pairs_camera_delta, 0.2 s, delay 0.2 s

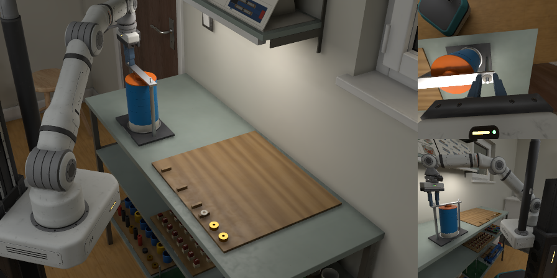R -300 -298 2010, -1 83 55, -51 -48 72, 25. Base. Camera 1099, 0 -84 -54

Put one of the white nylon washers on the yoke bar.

position x=-1 y=-1 z=+3 grip=+11 | base forward=+0 left=+0 turn_left=+0.0
